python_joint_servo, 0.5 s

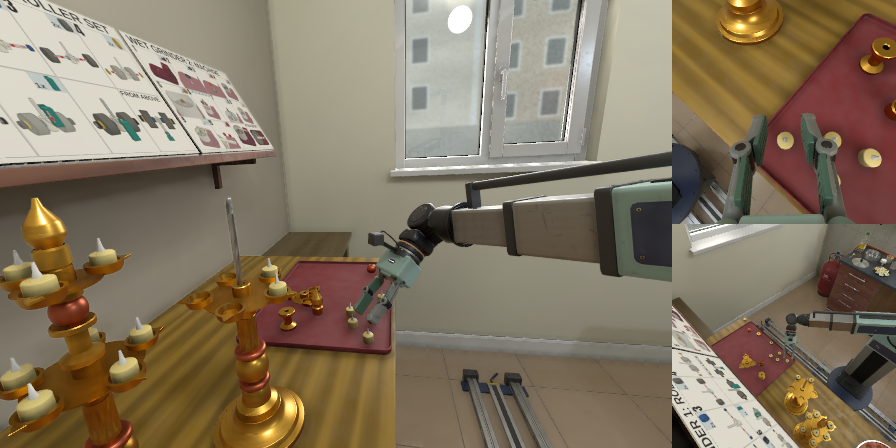R joints 57 78 100 98 48 -87 76, 528 -430 75, 57 48 -67, 65 -76 0, 34. Torso joints 694. Camera 474 121 403, 19 -95 -25, -98 -18 -6
arm.servo_j([0.997, 1.361, 0.100, 0.098, 0.831, -1.527, 1.327])
arm.gripper.move(0.034)
torso.move(0.694)

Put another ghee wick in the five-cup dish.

arm.servo_j([0.997, 1.329, 0.102, 0.100, 0.830, -1.504, 1.303])
